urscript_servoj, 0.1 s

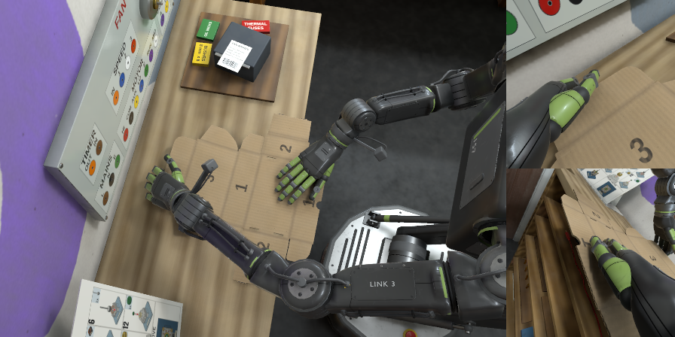R joints 4 22 -33 109 43 -52 -30, 379 -19 761, 14 22 -97, 48 84 26, 31, tips 55 104 74, 27 144 95, 4 155 99, -18 145 97, -40 122 85. L joints 69 20 -87 42 95 -30 11, 684 110 817, -3 -38 -92, -99 16 -3, 0, tips 64 -95 80, 24 -80 105, 5 -84 111, -13 -78 106, -32 -69 91. Torso joints 432. Base. Camera 378 484 1973, 12 -38 -92, -95 -31 1
servoj([0.0715, 0.3827, -0.5741, 1.8973, 0.7578, -0.9036, -0.5171]) # right
rq_move(173) # right
set_thumb([0.055, 0.104, 0.074]) # right
set_index([0.027, 0.144, 0.095]) # right
set_middle([0.004, 0.155, 0.099]) # right
set_ring([-0.018, 0.145, 0.097]) # right
set_little([-0.040, 0.122, 0.085]) # right
servoj([1.1984, 0.3431, -1.5136, 0.7343, 1.6642, -0.5229, 0.1891]) # left
rq_move(255) # left
set_thumb([0.064, -0.095, 0.080]) # left
set_index([0.024, -0.080, 0.105]) # left
set_middle([0.005, -0.084, 0.111]) # left
set_ring([-0.013, -0.078, 0.106]) # left
set_little([-0.032, -0.069, 0.091]) # left
set_torso([0.432])
set_base([0.000, 0.000, 0.0000])

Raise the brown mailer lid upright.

servoj([0.0866, 0.3728, -0.5858, 1.8794, 0.7305, -0.9526, -0.4938]) # right
rq_move(212) # right
set_index([0.028, 0.140, 0.100]) # right
set_middle([0.004, 0.145, 0.110]) # right
set_ring([-0.019, 0.141, 0.101]) # right
set_little([-0.040, 0.123, 0.085]) # right
servoj([1.2124, 0.3691, -1.5345, 0.7888, 1.6365, -0.5192, 0.2447]) # left
set_ring([-0.013, -0.079, 0.106]) # left
set_little([-0.032, -0.069, 0.092]) # left
